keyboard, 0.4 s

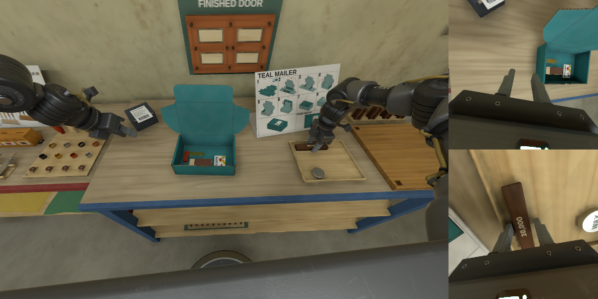R 412 599 496, 0 100 0, 4 0 -100, 44. L -333 415 398, 24 88 41, 97 -18 -18, 35. Base. Camera 626, 0 78 62, 100 0 0

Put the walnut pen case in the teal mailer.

R> f3
